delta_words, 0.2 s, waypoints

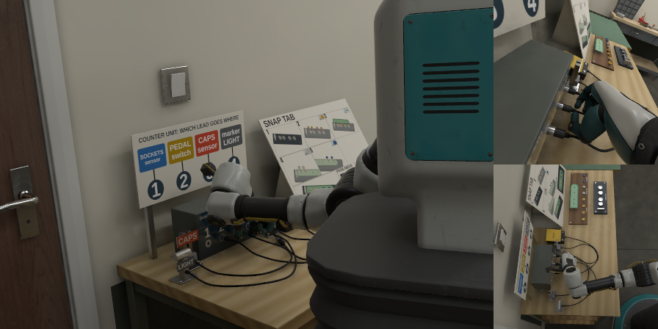R -31 513 1345, -22 94 26, 75 0 66, 1, tips 18 35 106, 19 58 107, 7 44 70, -10 41 62, -21 40 55. Base. Camera 540, -2 24 97, 100 7 0

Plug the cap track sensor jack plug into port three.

R right 3 up 7 near 2 tipaway 0 open 6t500497500i499505501m500500504r500500502l500500502 B500500500
